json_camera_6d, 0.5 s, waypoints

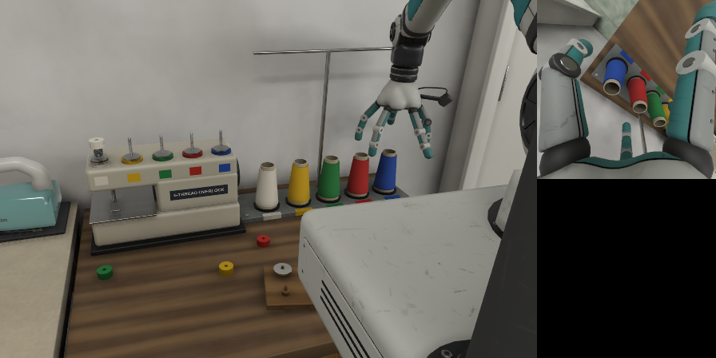R 300 -90 1040, -2 90 44, -99 4 -12, 151, tips 0 -81 147, 110 -36 132, 50 69 148, -50 69 147, -111 -36 130. Base. Camera 524, 2 -90 -44
{"arm": {"position": [0.300, -0.090, 1.040], "rotation": [0.128, 0.436, -0.891, -0.992, 0.037, -0.124], "gripper": 0.151, "thumb": [0.000, -0.081, 0.147], "index": [0.110, -0.036, 0.132], "middle": [0.050, 0.069, 0.148], "ring": [-0.050, 0.069, 0.147], "little": [-0.111, -0.036, 0.130]}, "base": [0.000, 0.000, 0.000]}

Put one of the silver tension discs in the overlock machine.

{"arm": {"position": [0.256, -0.066, 0.993], "rotation": [0.128, 0.435, -0.891, -0.992, 0.039, -0.124], "gripper": 0.119, "thumb": [0.000, -0.069, 0.147], "index": [0.112, -0.037, 0.130], "middle": [0.038, 0.053, 0.147], "ring": [-0.038, 0.052, 0.146], "little": [-0.112, -0.036, 0.129]}, "base": [0.000, 0.000, 0.000]}
